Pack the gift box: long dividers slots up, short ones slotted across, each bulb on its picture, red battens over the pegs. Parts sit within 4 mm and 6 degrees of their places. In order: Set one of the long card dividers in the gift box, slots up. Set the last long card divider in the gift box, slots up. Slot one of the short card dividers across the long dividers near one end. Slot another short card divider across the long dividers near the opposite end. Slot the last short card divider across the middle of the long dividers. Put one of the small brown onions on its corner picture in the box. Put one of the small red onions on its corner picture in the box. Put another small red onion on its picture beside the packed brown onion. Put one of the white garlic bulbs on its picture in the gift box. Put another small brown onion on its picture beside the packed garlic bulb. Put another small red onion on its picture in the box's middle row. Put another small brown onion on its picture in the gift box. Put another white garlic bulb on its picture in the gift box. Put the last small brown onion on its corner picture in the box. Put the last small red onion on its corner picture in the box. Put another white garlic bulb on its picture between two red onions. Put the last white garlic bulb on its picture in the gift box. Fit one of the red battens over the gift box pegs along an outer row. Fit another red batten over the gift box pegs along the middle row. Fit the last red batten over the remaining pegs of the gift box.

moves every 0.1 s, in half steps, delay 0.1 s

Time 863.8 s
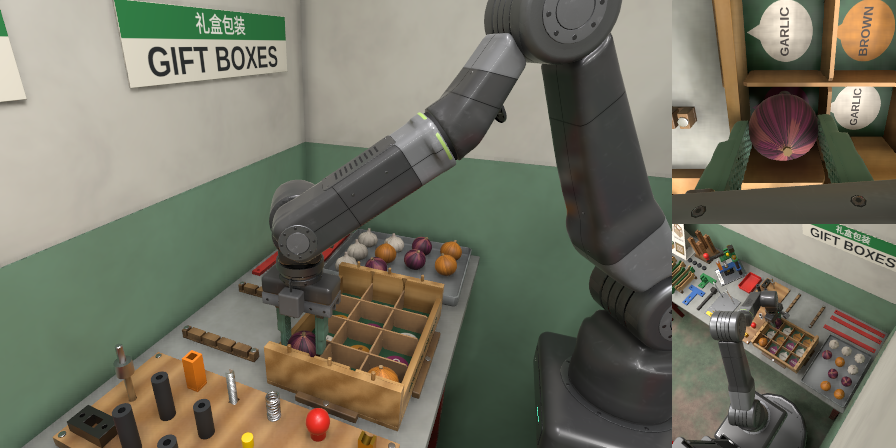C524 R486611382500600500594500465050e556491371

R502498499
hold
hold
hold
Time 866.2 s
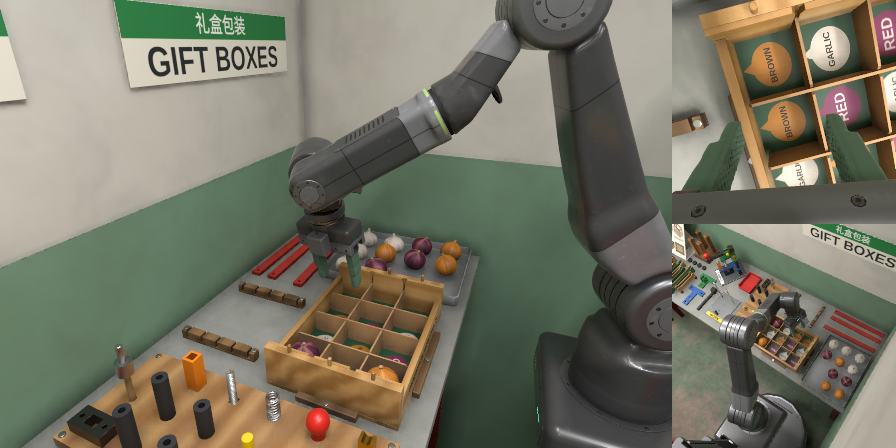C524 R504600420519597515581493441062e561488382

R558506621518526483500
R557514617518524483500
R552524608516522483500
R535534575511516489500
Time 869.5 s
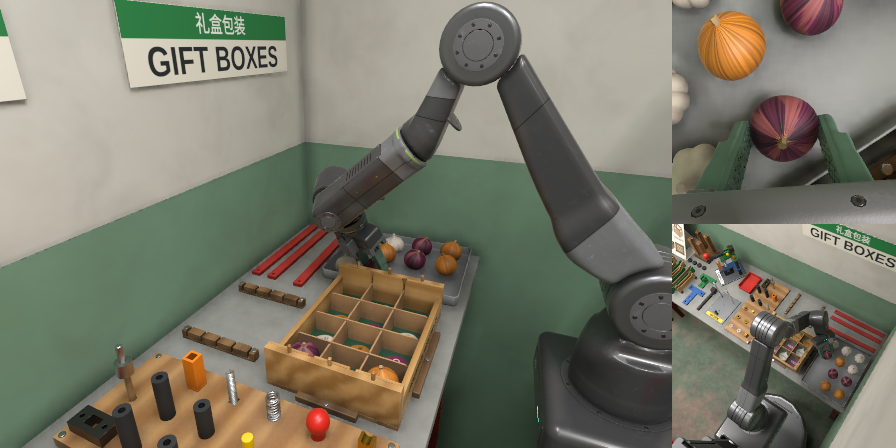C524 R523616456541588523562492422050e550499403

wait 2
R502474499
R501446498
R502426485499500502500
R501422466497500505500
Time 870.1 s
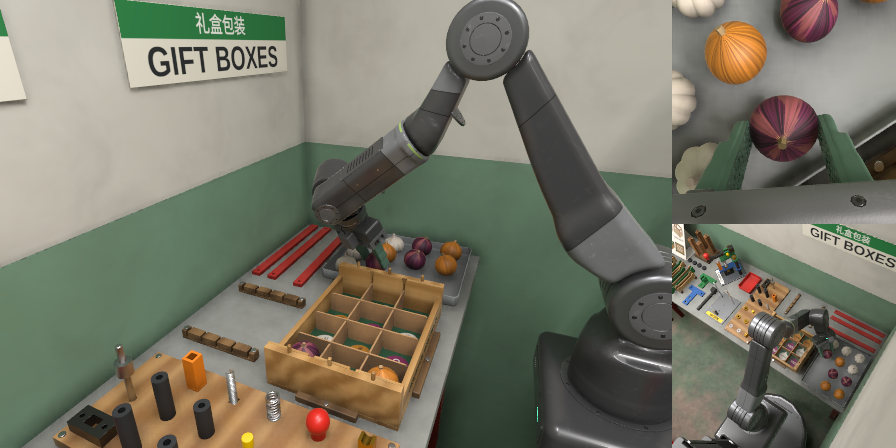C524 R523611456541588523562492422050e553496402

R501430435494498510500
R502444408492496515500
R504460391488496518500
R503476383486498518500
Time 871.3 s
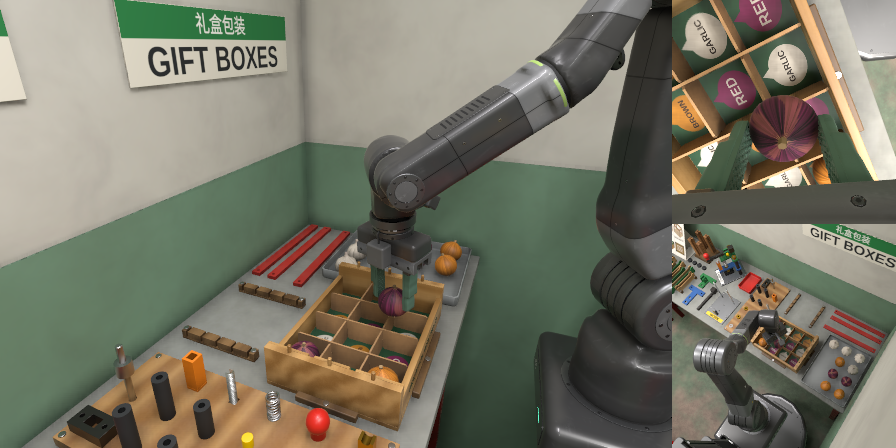C524 R524597390505600504570499428050e588477374

R501526473
R500508492
hold
hold
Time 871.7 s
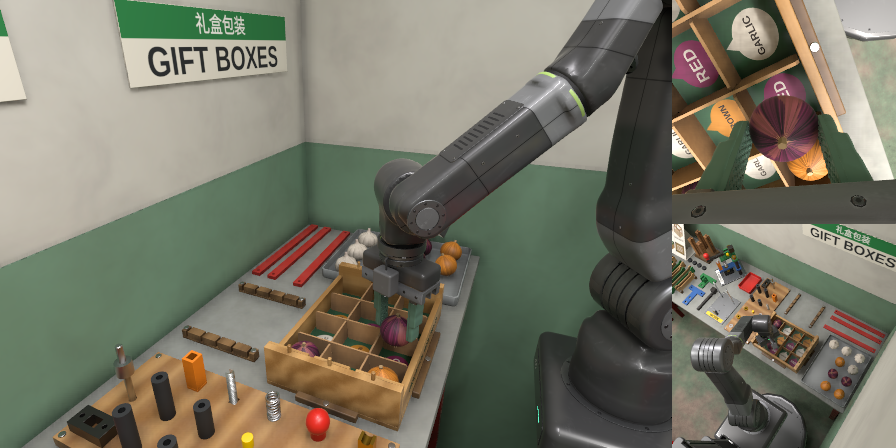C524 R524603383501600500571500429050e586477372

R501514502
R501530502
R502534499
R502530499501500502510
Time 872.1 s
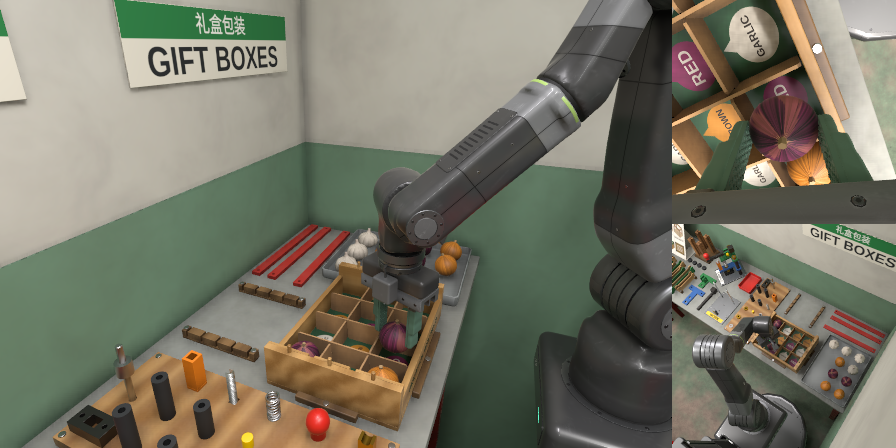C524 R524607383501600500571500429050e583478372

R502518499501500502506
hold
hold
hold
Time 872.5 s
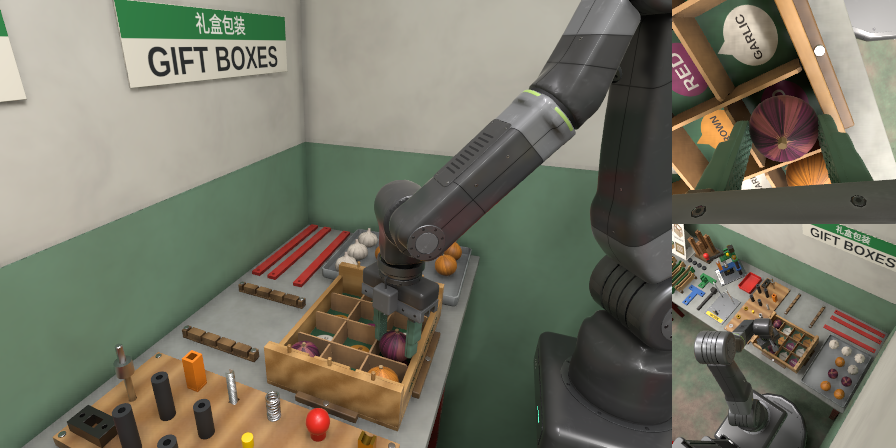C524 R524611383500600501571500429058e580479372

hold
hold
hold
hold
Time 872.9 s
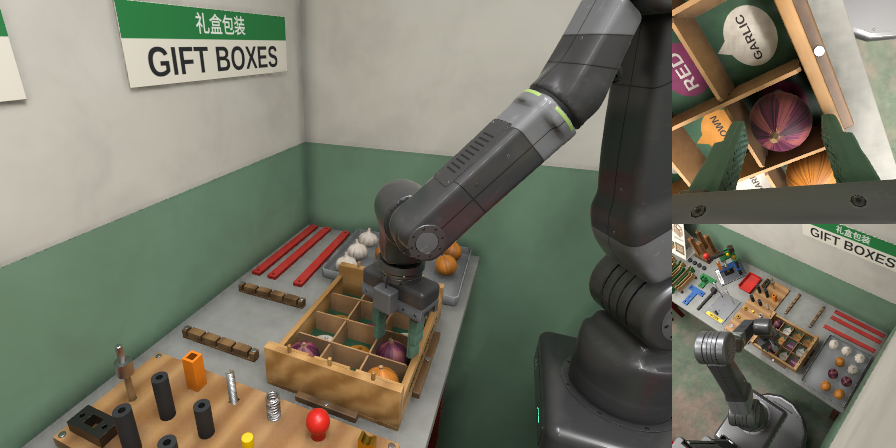C524 R524610383500600501571500429056e580479372

R501500502
hold
hold
hold
R500478508500502500506
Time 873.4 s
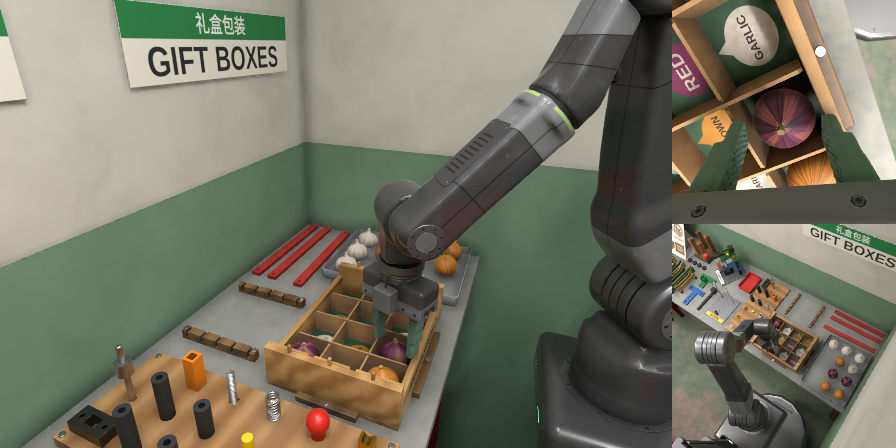C524 R524611383500600501570500429056e580479372

R498458521500504500500
R490454555500510500500
R480460588500516500500
R478470608500520500500
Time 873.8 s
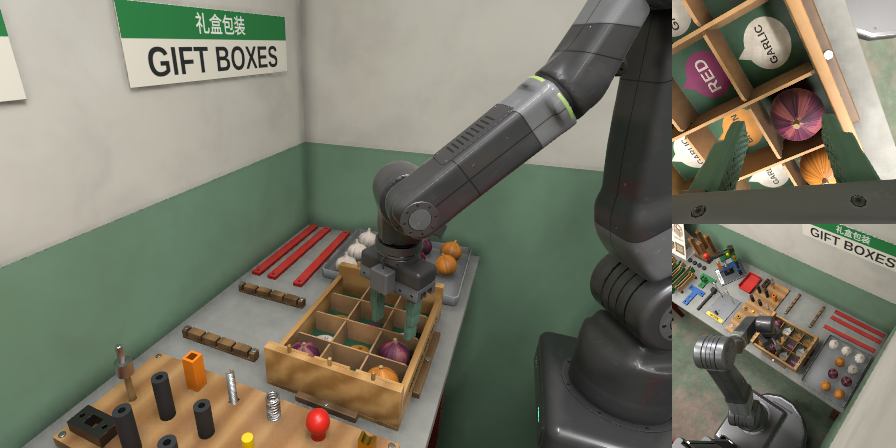C524 R523604389500600501568500426057e584478374

R477478614500520500500
R476484616500522500500
R474490617500522500500
R474496617502522499500
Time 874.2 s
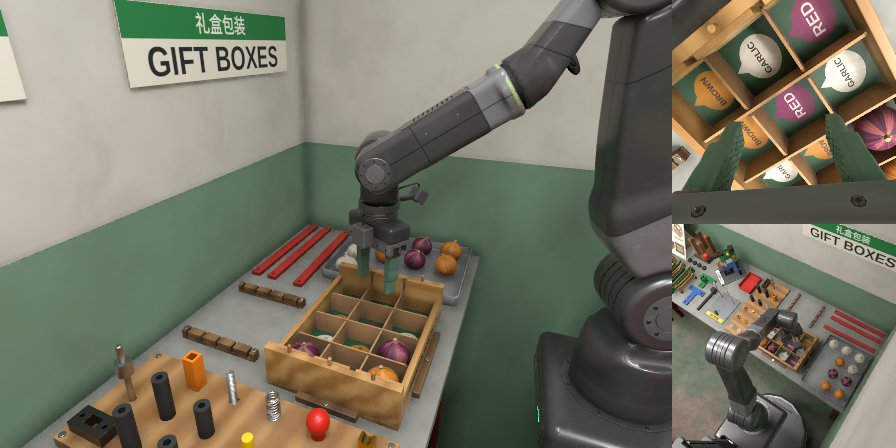C524 R517598413500600499555500417062e580479383

R474502619502522499500
R476506616502522499500
R476512616502522501500
R477524612501522502500
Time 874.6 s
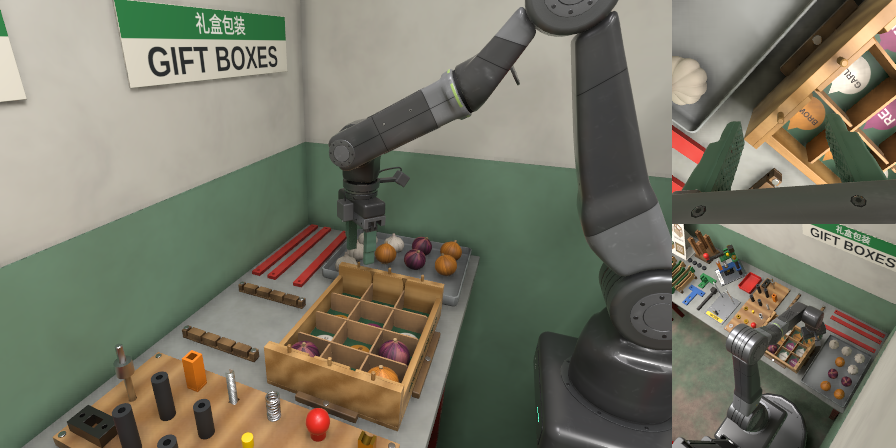C524 R512598439501600499540499409062e571484395

R478534603500520500500
R485542575502514499500
R493544541502508501500
R498526515
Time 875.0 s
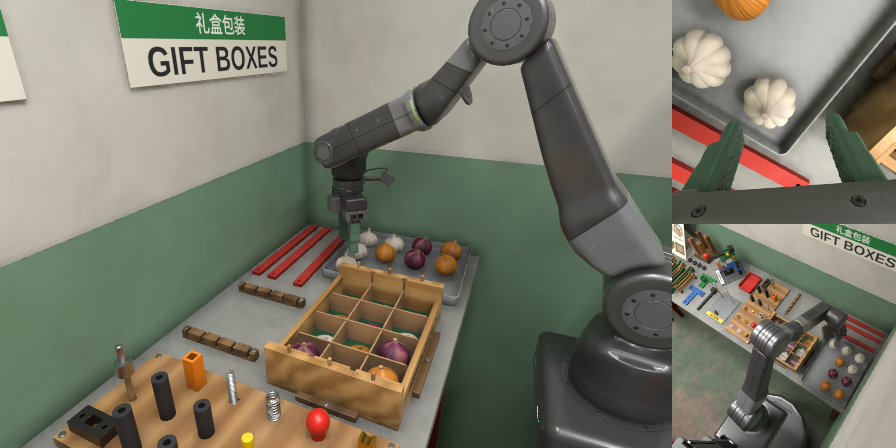C524 R507605462501600499527499404062e561494408

R499506502
hold
hold
hold
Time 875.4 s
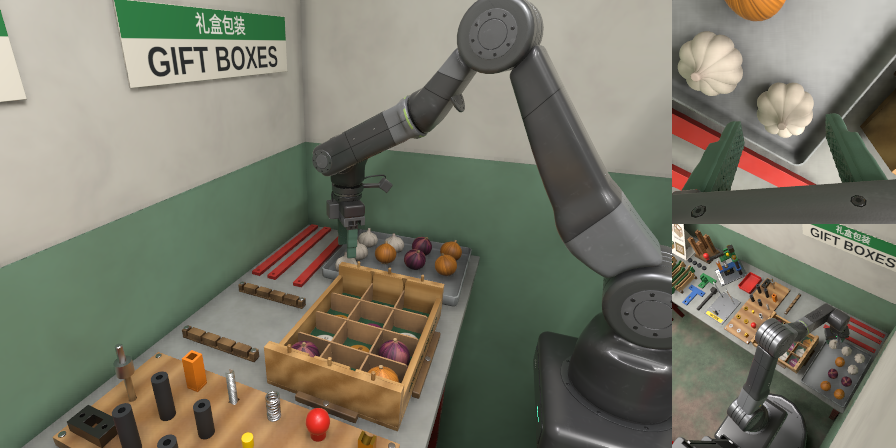C524 R506609464500600500526500403062e559495410

hold
hold
R501498496
hold
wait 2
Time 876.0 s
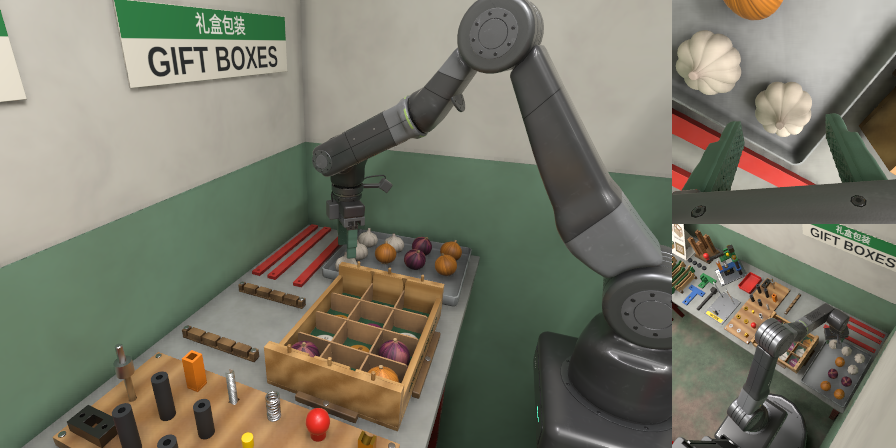C524 R506609463500600500526500403062e559495410

R500518500
R499536498
R499542498
R501536498
R502522499
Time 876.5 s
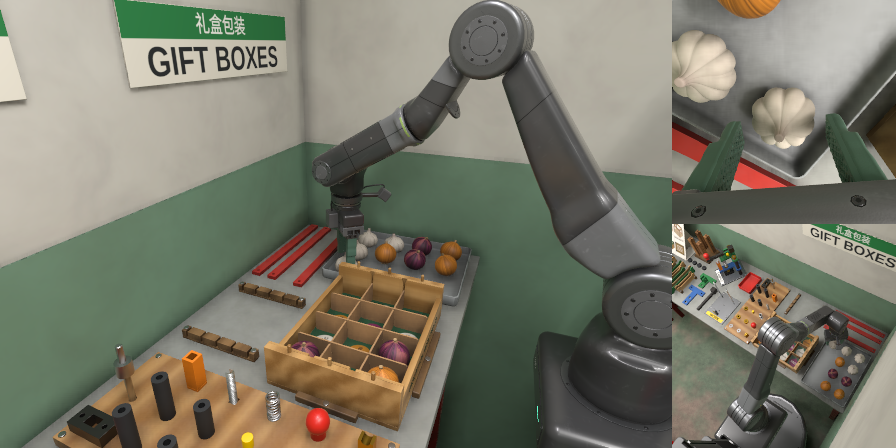C524 R506615463500600500526500403062e556498412

hold
hold
R501498498500500500495
hold
hold
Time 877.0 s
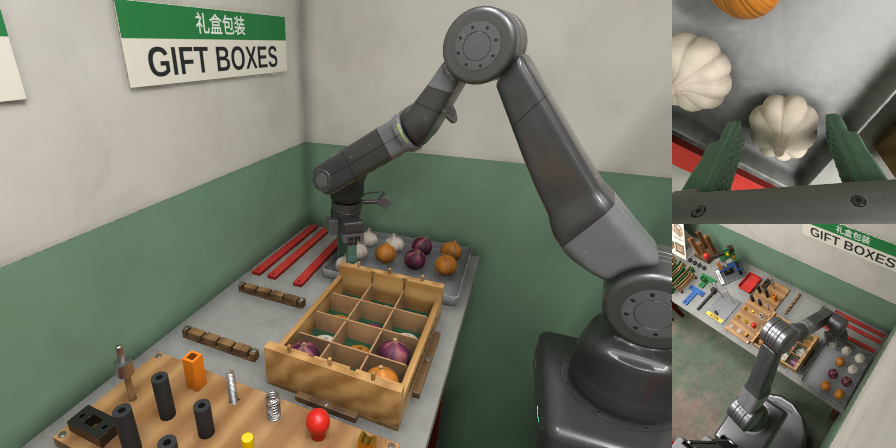C524 R506618463500600500526500403062e555499413

hold
R502498499500500500495
hold
R500498500500500500495
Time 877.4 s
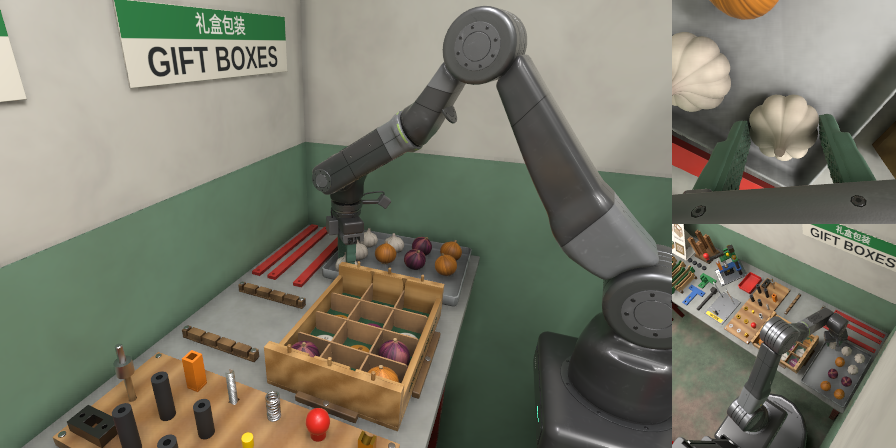C524 R506618463500600500526500403052e555499413

hold
R501498498500500500495
hold
hold
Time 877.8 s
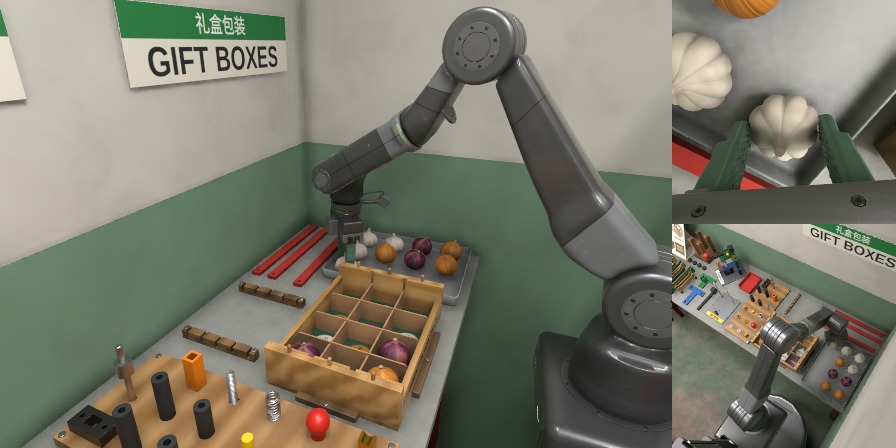C524 R506618463500600500526500403051e555499413

hold
R502470499
R501442496
R501430479500496500500
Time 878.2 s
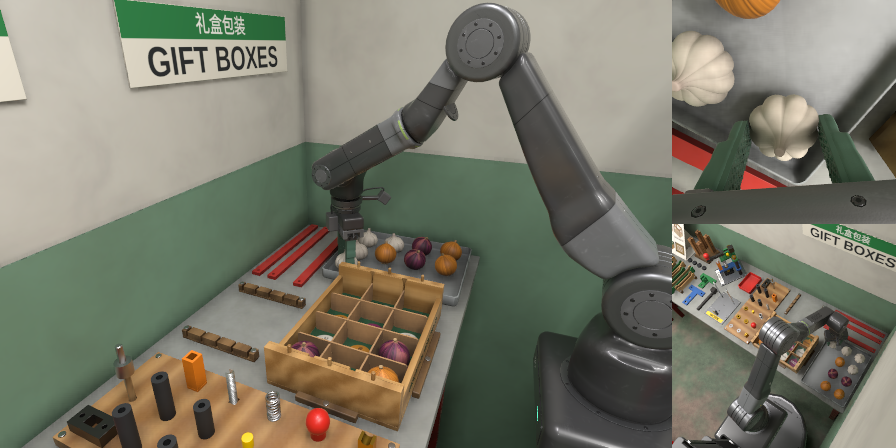C524 R506614463500600500526500403051e556498412

R498434455500492500500
R497440422500488500500
R497452397500484500500
R497464383500480500500
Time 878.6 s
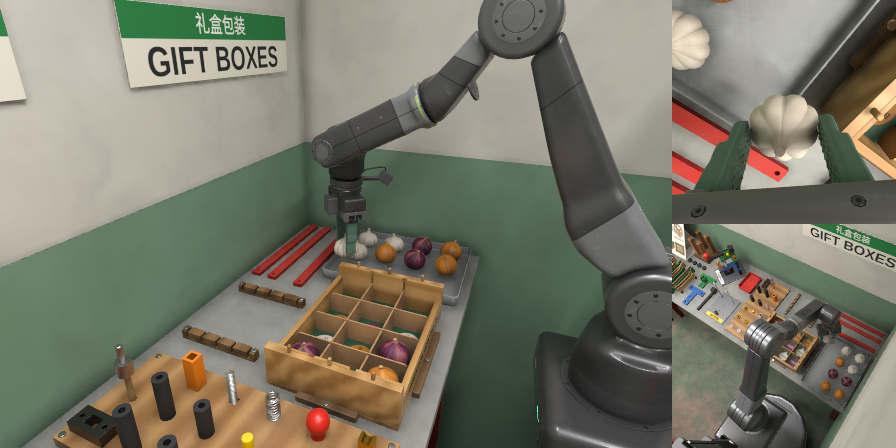C524 R505600451500600500533500405051e563490403

R495476377500478500500
R495484377499478498500
R495490377498480499500
R495496377498480501500
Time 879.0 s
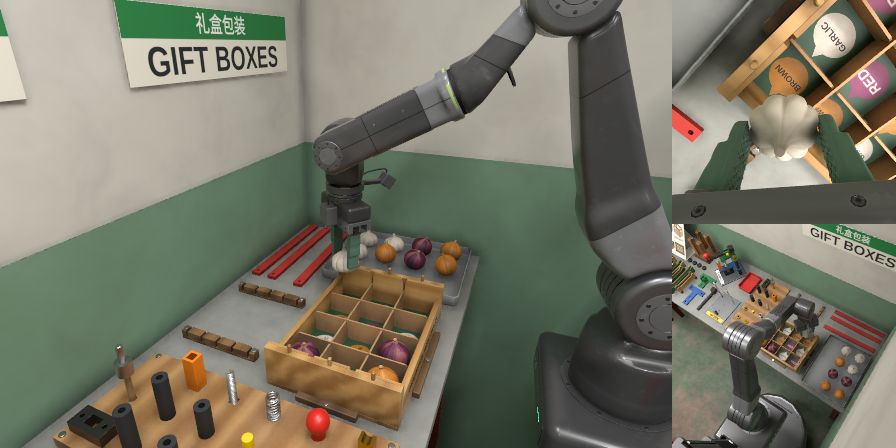C524 R504596424501600501548500412051e570484389

R495500377498480501500
R495504377498478501500
R495510377498478501500
R496520379498480501500
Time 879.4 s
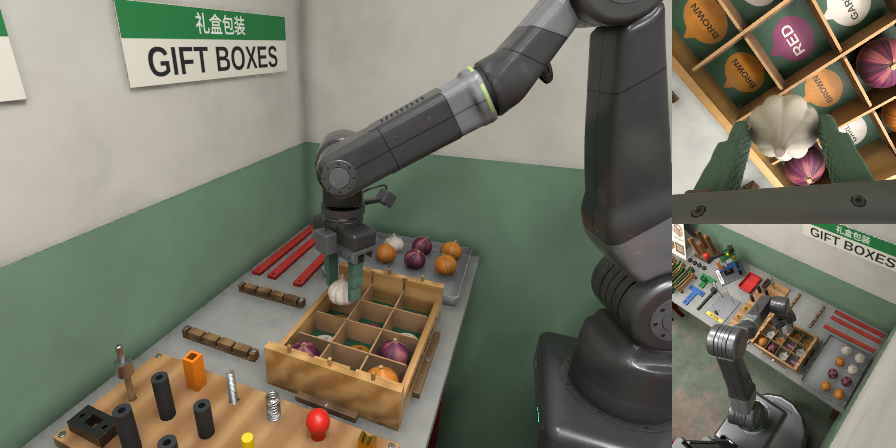C524 R503596397500600500561500421051e573482378

R497526389498482501500
R497534422500486500500
R499536457
R499524482498498501500
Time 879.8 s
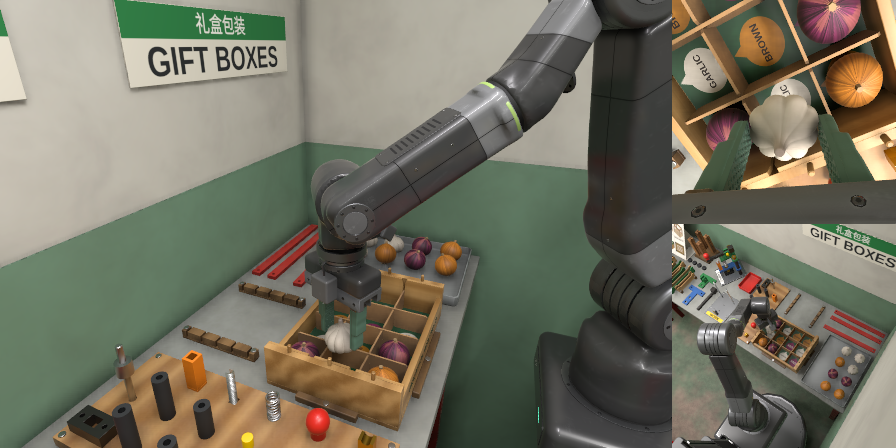C524 R502603376501600501570500429051e571482369

hold
hold
hold
hold
hold
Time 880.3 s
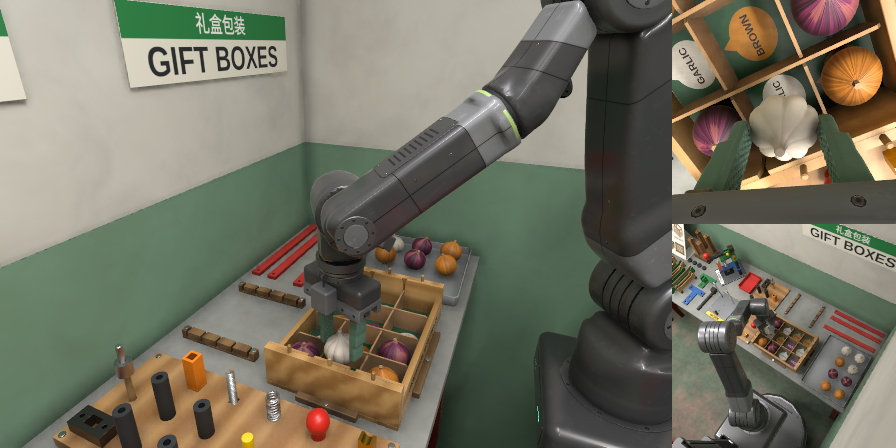C524 R502605374500600500571500429051e569483368

R501500504
hold
hold
R502498501
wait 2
R502522499
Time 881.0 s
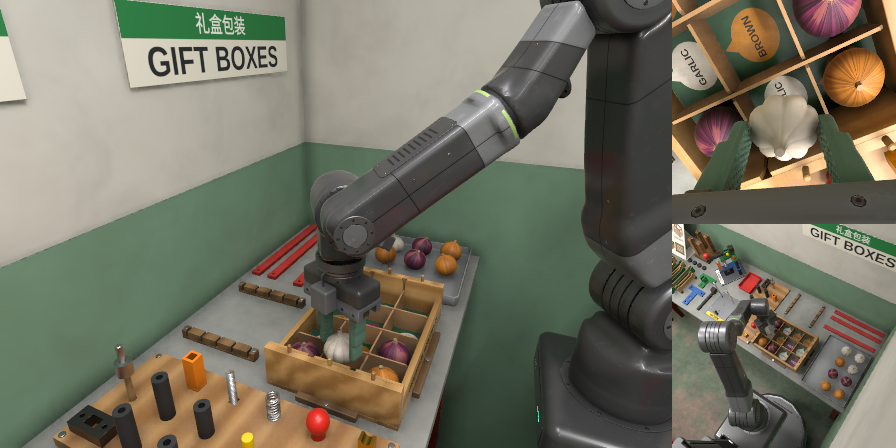C524 R501605375500600500571500429051e569483369

R502540499500500500510
R502530499500500500506
hold
hold
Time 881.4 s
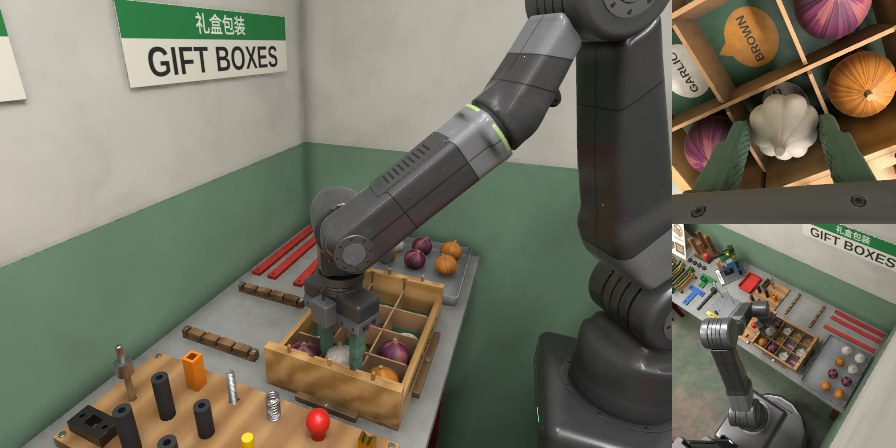C524 R501611375501600500571500429060e565485368

R502498501
hold
hold
hold
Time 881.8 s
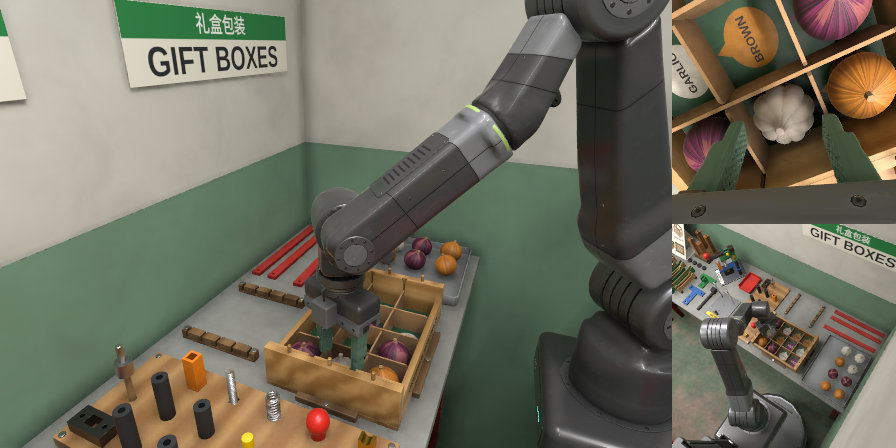C524 R502611375500600500571500429057e565485368

hold
hold
hold
R509478512499502498505
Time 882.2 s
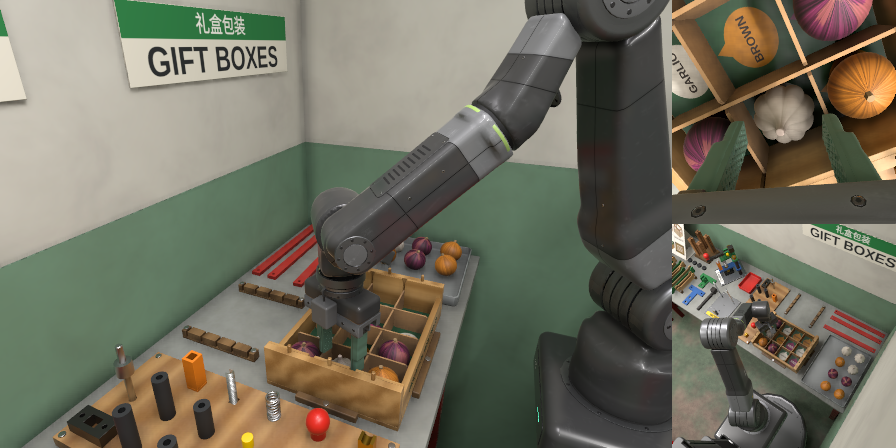C524 R502611375500600500571500429057e565485368

R520456528499504496500
R540452557500510492500
R560458585500514485500
R569468599500516484500
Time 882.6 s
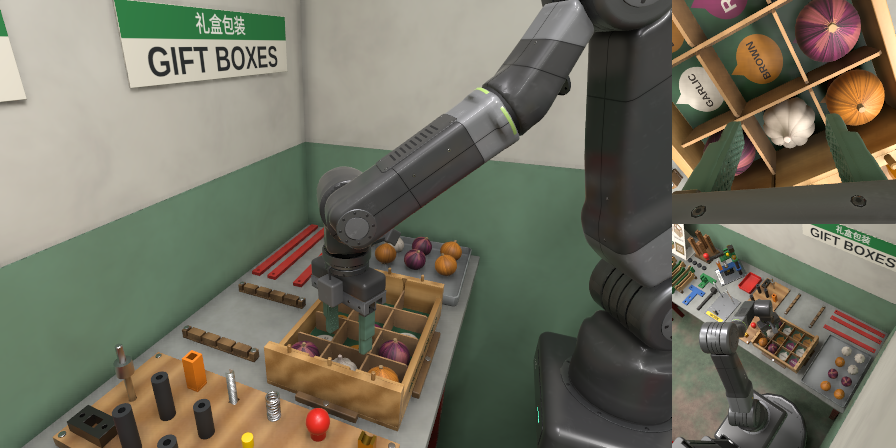C524 R506604382504600499568497426062e571482371

R572476603500518484500
R574484604501518481500
R574488604501518481500
R572492605501518481500
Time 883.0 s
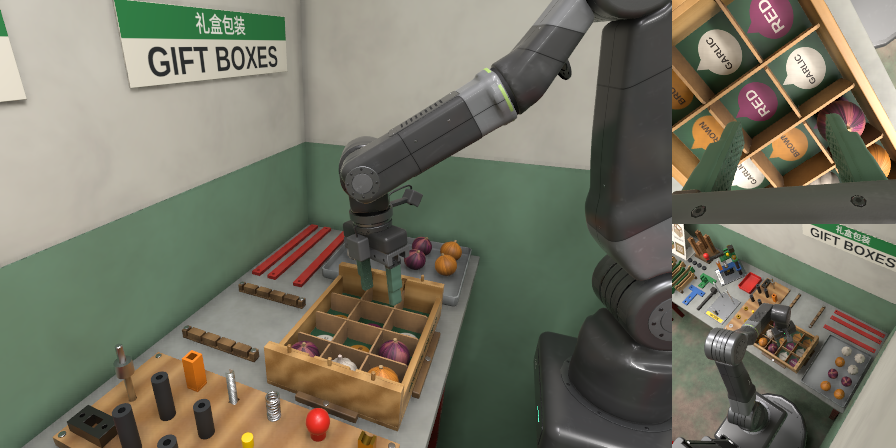C524 R522598404516599497556489418062e578480380

R572494605501518481500
R572500605501516481500
R572504605502518483500
R572508605502518483500
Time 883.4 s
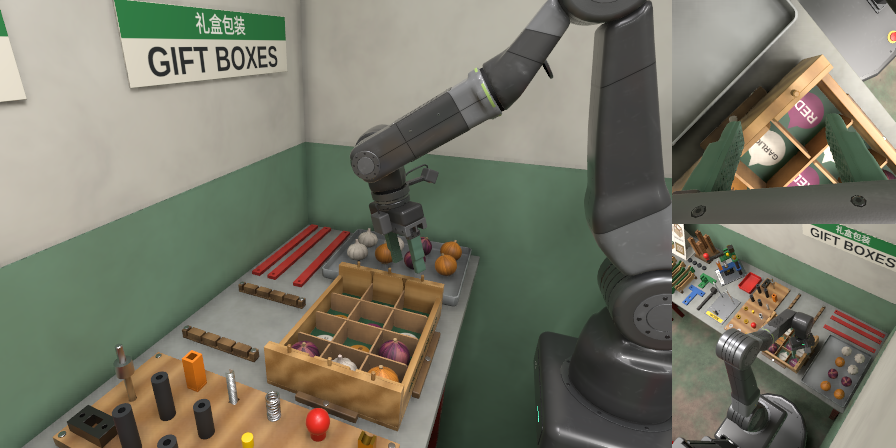C524 R537597427529596494543481412062e578481390

R574512604501516481500
R571522601501516481500
R565534594500516484500
R548542570501512487500
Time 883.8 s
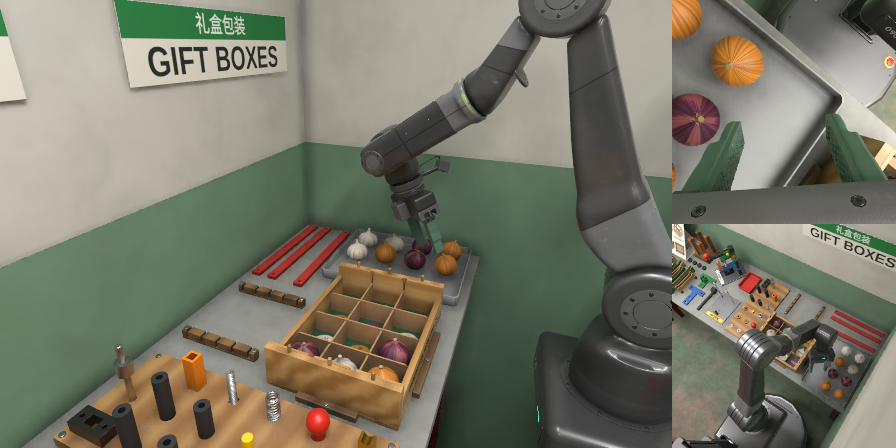C524 R553600449540591489528477407062e575485403

R529542540502506491500
R515526517
R505510505502500499500
hold
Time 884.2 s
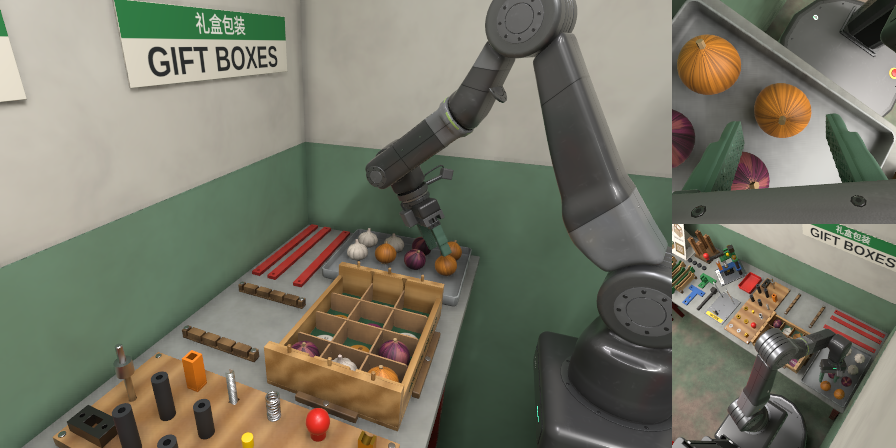C524 R560608460545588486520475405062e570491414

hold
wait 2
R501498496
hold
hold
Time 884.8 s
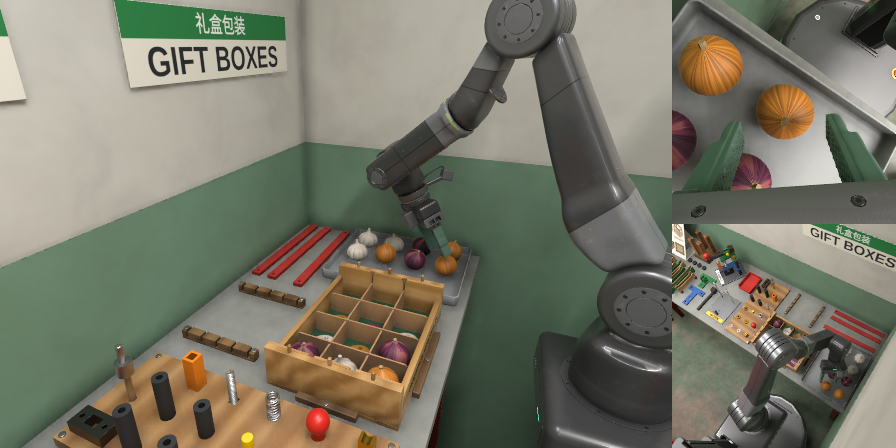C524 R560608460545588486520475405062e570491414

hold
R507516494
R514532492
R519536493
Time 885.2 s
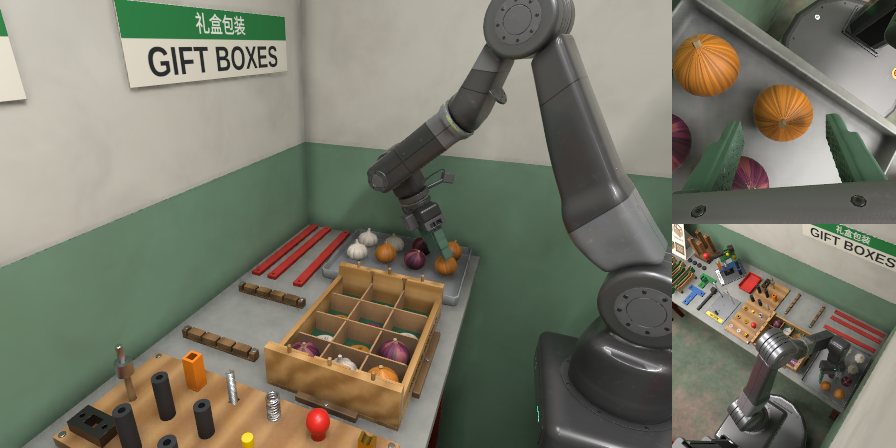C524 R561611459545588486520475405062e570491414

R519530493
R511518495
hold
hold
